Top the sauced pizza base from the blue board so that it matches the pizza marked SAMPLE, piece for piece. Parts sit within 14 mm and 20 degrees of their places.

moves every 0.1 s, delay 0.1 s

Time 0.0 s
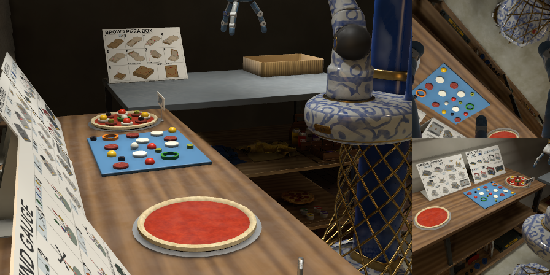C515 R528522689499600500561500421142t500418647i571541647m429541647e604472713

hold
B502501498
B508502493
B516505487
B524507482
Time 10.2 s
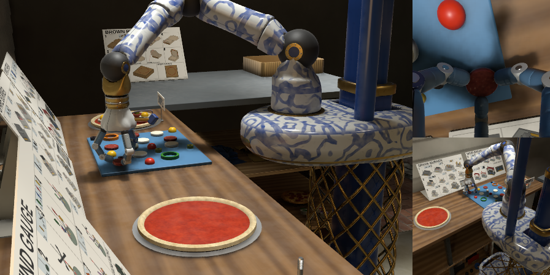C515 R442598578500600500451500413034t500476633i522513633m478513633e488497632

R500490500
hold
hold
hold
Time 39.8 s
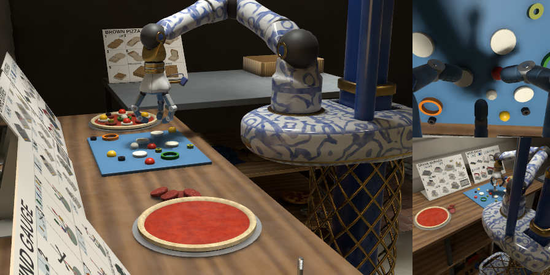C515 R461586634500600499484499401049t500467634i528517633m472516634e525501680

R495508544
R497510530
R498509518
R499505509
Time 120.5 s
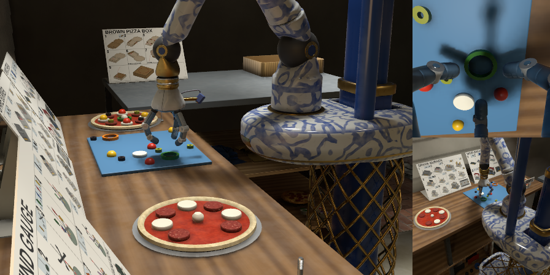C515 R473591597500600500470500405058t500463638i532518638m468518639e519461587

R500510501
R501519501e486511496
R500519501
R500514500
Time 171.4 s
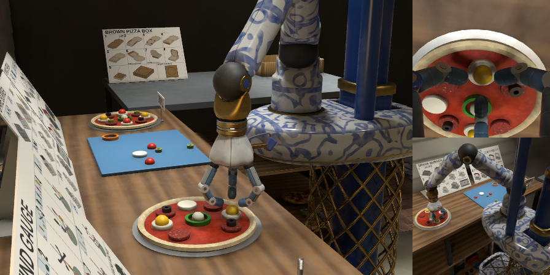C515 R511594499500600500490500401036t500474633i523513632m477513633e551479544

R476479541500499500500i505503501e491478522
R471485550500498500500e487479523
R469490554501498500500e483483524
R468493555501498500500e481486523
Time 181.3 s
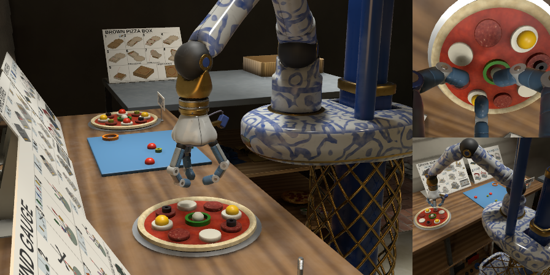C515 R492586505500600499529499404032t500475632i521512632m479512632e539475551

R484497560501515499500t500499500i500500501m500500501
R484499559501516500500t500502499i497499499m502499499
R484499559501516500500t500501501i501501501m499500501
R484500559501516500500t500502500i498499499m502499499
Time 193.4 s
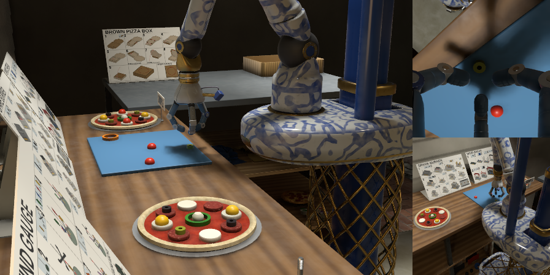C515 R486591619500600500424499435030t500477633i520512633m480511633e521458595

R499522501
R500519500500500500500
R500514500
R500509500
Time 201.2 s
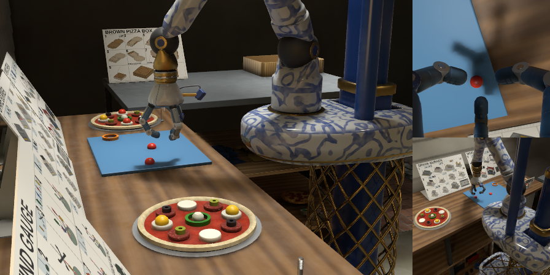C515 R472585586500600499446499416038t500473632i524513633m477513633e525461580

R477506557501517500500e472513513
R480507550501513501500e474513515
R483508542501508501500e477512514
R489509529500504500500e482511511
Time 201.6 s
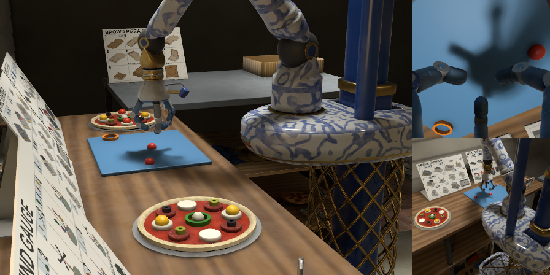C515 R462587611500600500426500433038t500473632i524513633m477513633e512466586

R493509517
R497506508501500501500
hold
R500499500
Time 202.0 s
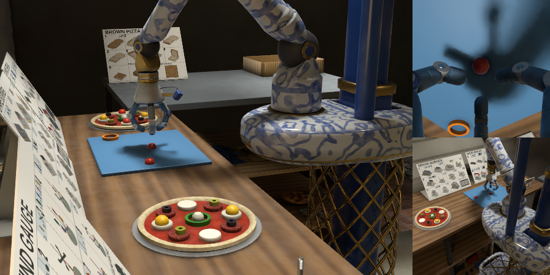C515 R458591620501600500424500435038t500473632i524513633m476513633e506470590

hold
hold
hold
R500510499
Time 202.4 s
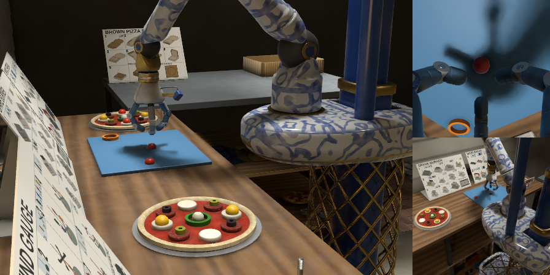C515 R458591620500600500424500435038t500473632i524513633m476513633e507470590

R500520499
R500523500
R500521500
R500516500
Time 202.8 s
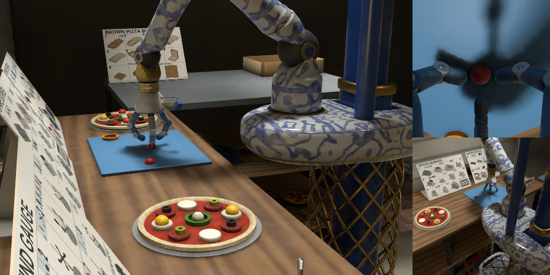C515 R458600620500600500424500435038t500473632i524513633m477513633e501475591

R500509500
R501504500
hold
hold
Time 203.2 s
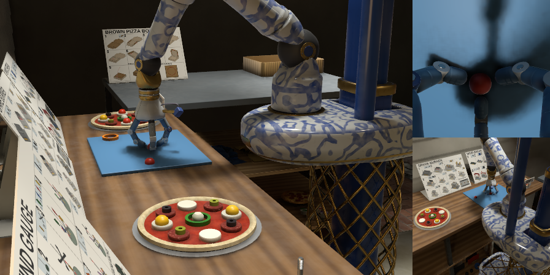C515 R458603620500600500424500435038t500473632i524513633m476513633e500476591

Rt500504500i497499500m502499500
Rt500509500i492496500m507496500
Rt500512500i489494500m510494500
Rt500510500i490494500m510494500
Rt500499499i498499498m502499498
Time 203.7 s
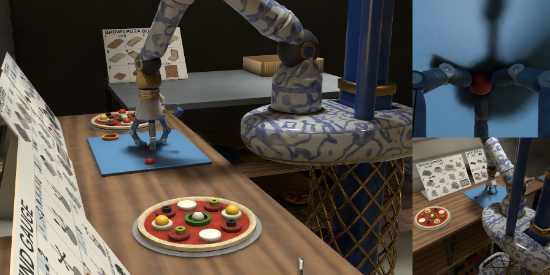C515 R458603620500600500424500435024t500481632i518510633m482510633e500476591

Rt500500497i496498496m504498496
Rt500502496i494497494m506497494
R500496500
R500490500m505498497
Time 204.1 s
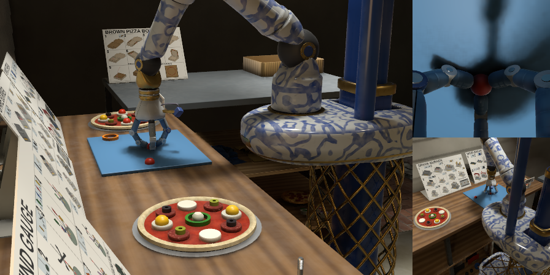C515 R458603620500600500424500435022t500481631i516509632m483509632e500476591

R500481500i495498497
R500476500
R500483500
Rt500502499m505497497
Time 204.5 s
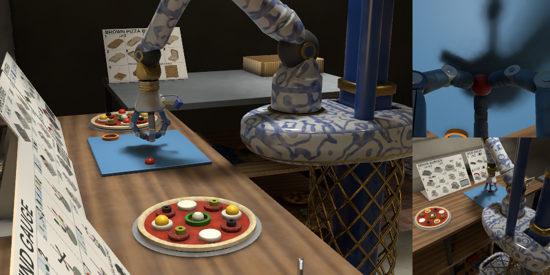C515 R458595620500600500424500435021t500481631i516509632m483509632e504472591

hold
R500500500
R500498499
R502493493
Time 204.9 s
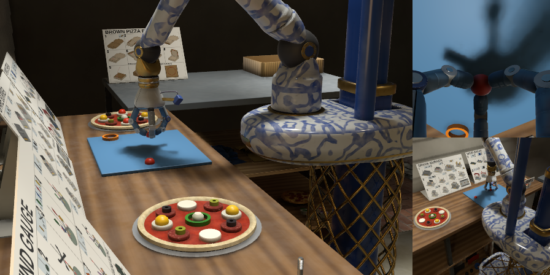C515 R458594620500600500424500435021t500481631i516509632m483509632e505471591

R504488486
R508486473500498500500e517490484
R512487461500495500500e522489480
R514489451500492500500i495497497e525489480
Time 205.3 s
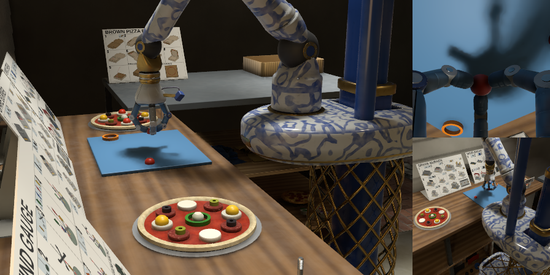C515 R460590613500600500425500434021t500481631i516509632m483509632e510468587

R516491445500490499500e526491480
R517493443500489499500e525493480
R517494442499488500500e524495481
R517496442499486500500
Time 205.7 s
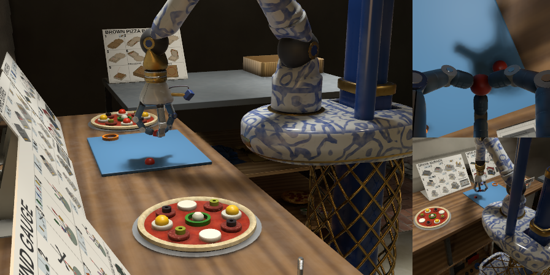C515 R467585589500600501435500424021t500481631i516508632m483509632e522464578

R517498442500485499500
R517499442500485499500
R516500442499485500500
R516500443499485500500
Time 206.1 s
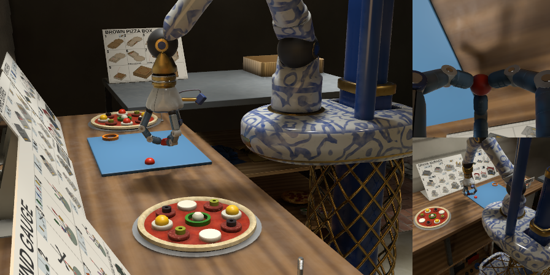C515 R474584563500600501453501412021t500481631i516508632m483509632e531463569

R517500442499485500500e514508480
R517500442499484500500e514510479
R517500442499484500500
R517500443500485500500
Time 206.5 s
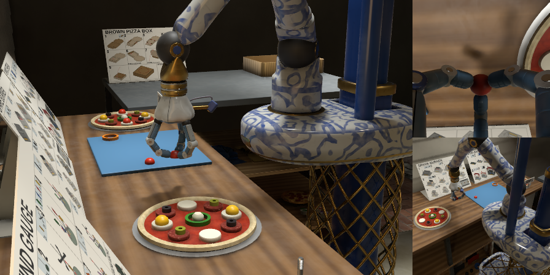C515 R483584534500600501479501402022t500481631i516508632m483509632e538468559

R517501442500485500500
R517503442499486500500
R517504442499487500500e507521477
R517505442499488500500e506525476
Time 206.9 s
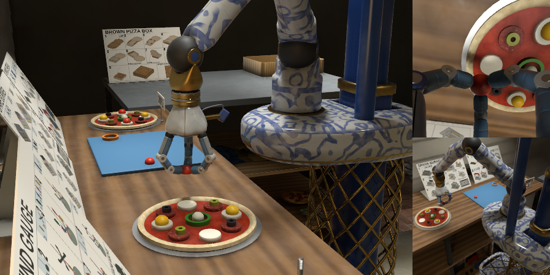C515 R489585511500600501498501400022t500481631i516508632m483509632e540474551

R516508443499490500500e504529477
R515510448499492500500e502530479
R513511454499493500500m505497497e500530481
R510514464498496500500e499528484
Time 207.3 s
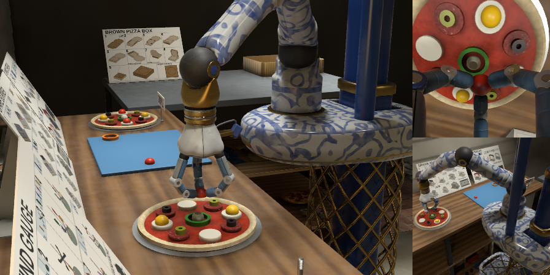C515 R496588487500600502514502401022t500481631i516508632m483509632e542487541

R507519474
R503520487
R500519496499500500500
R499514500
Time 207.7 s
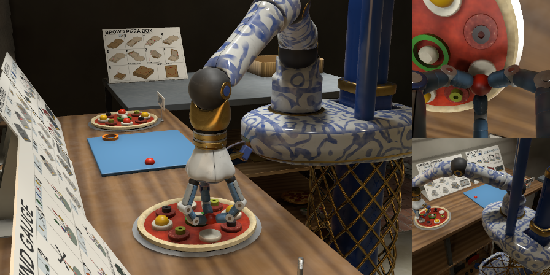C515 R500596474500600501518501402022t500481631i516508632m483509632e542498535

R499509501t500502499i497498498m504498498
R499504501t500501499i499499499m501499499
R500501500t500499500i501500500m499500500
R500500500t500498500i501501500m499501500
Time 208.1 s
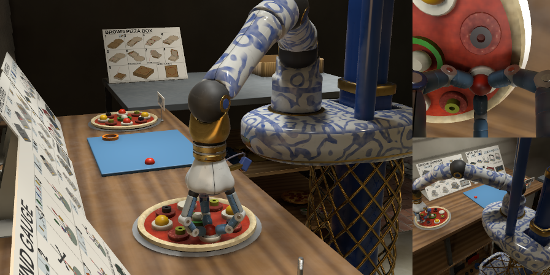C515 R500600474500600500518500402022t500481631i516508632m483509632e541500534

Rt500498500i502501500m498501500
Rt500497500i502502500m498502500
Rt500496500i504503500m497502500
Rm497502500
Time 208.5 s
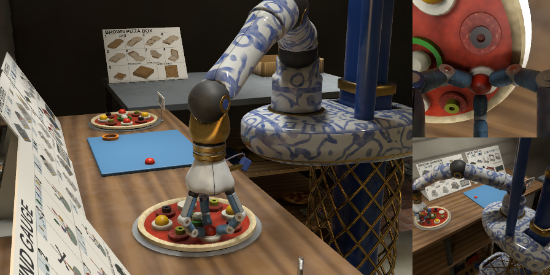C515 R500600474500600500518500402026t500478631i518509632m481510632e541500534

Rt500498501
Rt500499501i502502501m499502501
hold
hold
R500490500
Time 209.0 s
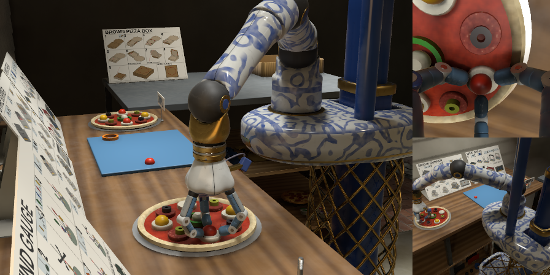C515 R500600474500600500518500402034t500475633i522513633m478513633e541500534

R499479502t500498500i501501500m498501500
R495474515500501500500
R490475529500503500500
R484479543500505500500
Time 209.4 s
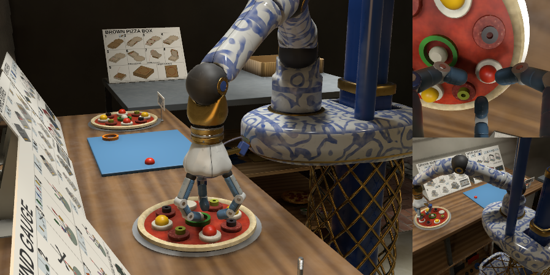C515 R498592479500600500517500401037t500473632i523513633m477514633e541494537

R480485553501508500500e498467522
R478490558501510500500e497471522
R478492559501511499500e494475522
R478494560501512499500
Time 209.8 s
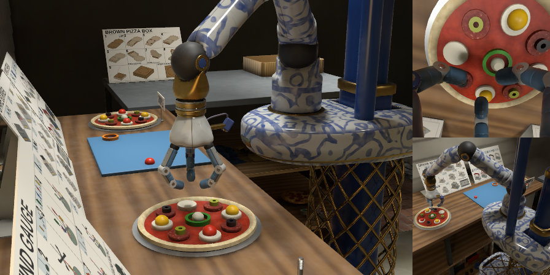C515 R490586502500600499504499400038t500473632i523513633m477514633e541479546

R478497560501514500500
R478498559501514500500
R478499559501514500500
R478500559501514500500e488491517
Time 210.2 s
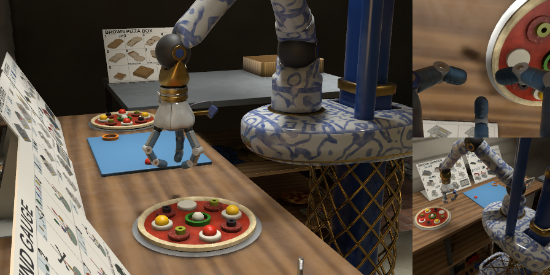C515 R480584528500600499484499401038t500473632i523513633m476514633e536470557

R478501559501514500500e487494515
R479502558501513500500e484496516
R479503559501512500500e482497517
R478504559501511500500e480499518
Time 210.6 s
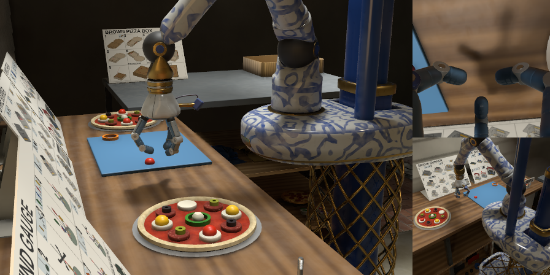C515 R471585554500600499464499407038t500473632i523513633m476514633e530467565

R479505556501510500500e478502517
R482507550500508500500e479504515
R485508541500505500500
R490509529
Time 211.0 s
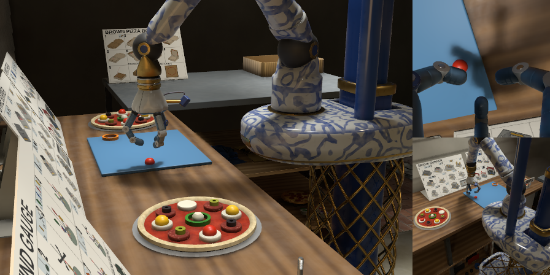C515 R462588578500600499452500412038t500473632i523513633m476514633e520467573

R494509517501501500500
R497506508
hold
hold
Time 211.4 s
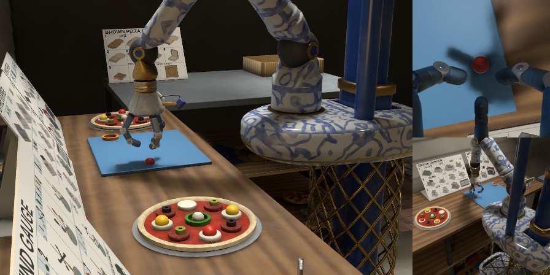C515 R460591585500600500450500413038t500473632i523513633m476514633e515469576

hold
R501510500
R502520499
R501523500
R500520500
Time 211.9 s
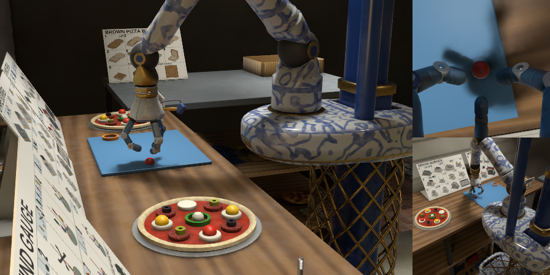C515 R460596584500600500450500413038t500473632i523513633m476514633e513471575

R500515500
R500510500
R500504500
hold
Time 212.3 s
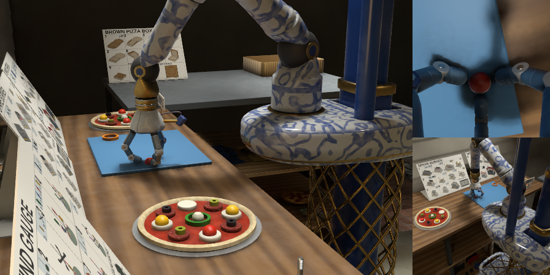C515 R460603584500600500450500413038t500473632i523513633m476514633e508475575

hold
Rt500504500i497498500m503498500
Rt500509500i492495500m507495500
Rt500512500i489494500m511494500
Rt500510500i491495500m510494500
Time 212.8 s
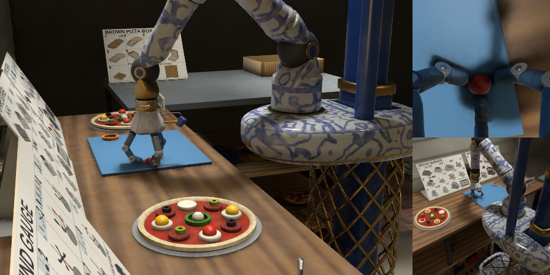C515 R460603584500600500450500413032t500477633i521512633m479512633e508475575

Rt500499499i498499498m502499498
Rt500500497i496497495m504498495
R500500500t500502496i493496493m506496493
R500496500i494497495m506497495
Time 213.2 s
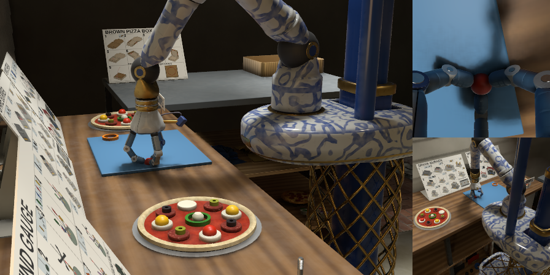C515 R460603584500600500450500413022t500481632i516509633m483509633e508475575

R500490500t500503498i494498497m505498497
R500481500i495498497
R500475500
R501483500m505497497
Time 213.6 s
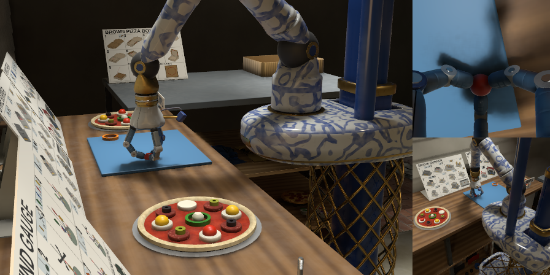C515 R460598584500600500450500413021t500481631i516509632m483509632e511473576

R500495500
hold
hold
R502492495e507497495
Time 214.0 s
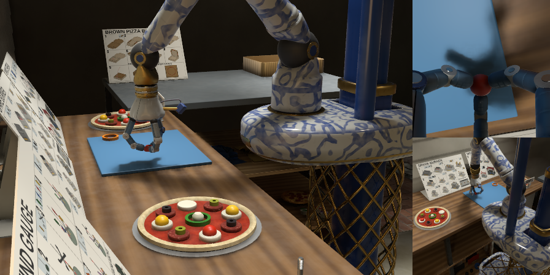C515 R460594584500600500450500413021t500481631i516509632m483509632e513470576

R505485487
R510484475
R513485464
R517488454
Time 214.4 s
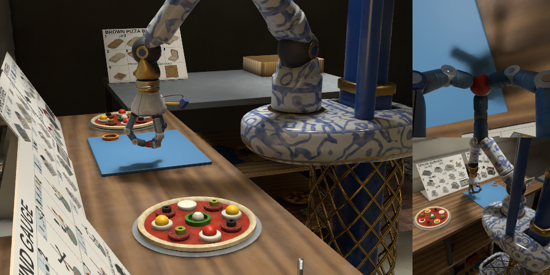C515 R463589578500600500450500413021t500481631i516509632m483509632e519468574

R520490448
R521493445e524501479
R521497445e522504478
R521500445e519507479
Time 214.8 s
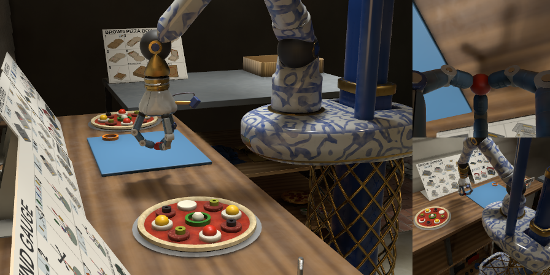C515 R471584556500600501450501413022t500481631i516509632m483509632e529466566

R520501445e518509479
R521504445e516512478
R521507446
R519510451
